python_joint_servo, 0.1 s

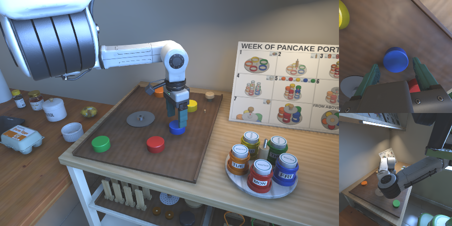R joints -51 68 99 109 -67 -89 -17, 713 -56 61, 0 0 -100, -68 -74 0, 72. Torso joints 506. Base. Camera 51 -287 531, 79 31 -54, 33 -94 -5
arm.servo_j([-0.891, 1.193, 1.726, 1.905, -1.163, -1.556, -0.302])
arm.gripper.move(0.072)
torso.move(0.506)
base.move(0.000, 0.000, 0.000)

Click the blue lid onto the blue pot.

arm.servo_j([-0.893, 1.178, 1.740, 1.891, -1.145, -1.543, -0.293])
